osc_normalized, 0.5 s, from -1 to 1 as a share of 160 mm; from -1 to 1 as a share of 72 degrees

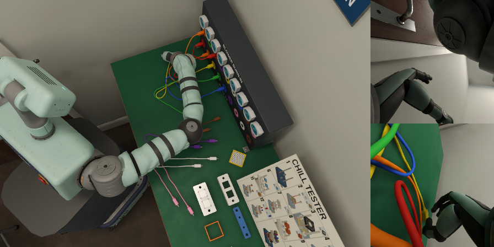R 675 -9 819, 61 21 -76, -33 94 0, 8, tips 15 25 90, 15 54 91, 5 36 62. L 238 229 1001, 48 -50 72, -5 -83 -55, 81, tips 13 10 103, 18 -89 104, 3 -90 105. Base. Camera 187 -480 1875, 24 20 -95, 63 -78 0

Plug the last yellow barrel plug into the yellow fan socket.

[0.003, 0.009, -0.051, 0.005, 0.005, -0.020, 0.77, 0.000, 0.000, 0.000, 0.000, 0.000, 0.000, 0.000, 0.000, 0.000, 0.000, 0.000, 0.000, 0.000, 0.000, 0.000, -1.00, 0.000, 0.000, 0.000, 0.000, 0.000, 0.000, 0.000, 0.000, 0.000, 0.000, 0.000, 0.000]
